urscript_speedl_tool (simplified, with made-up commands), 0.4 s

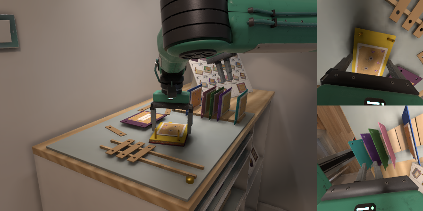R 264 178 959, 24 92 -29, -63 38 67, 22. L 42 306 754, 1 100 -1, -97 1 23, 104. Base. Camera 335, 0 29 96, 100 0 0

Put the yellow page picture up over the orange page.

right: speedl(in_tool([0.000, 0.000, 0.000, 0.00, 0.00, 0.00]), a=5)
right: rq_move(205)
left: speedl(in_tool([0.000, 0.000, 0.000, 0.00, 0.00, 0.00]), a=5)
left: rq_move(0)
set_base([0.000, 0.000, 0.000])
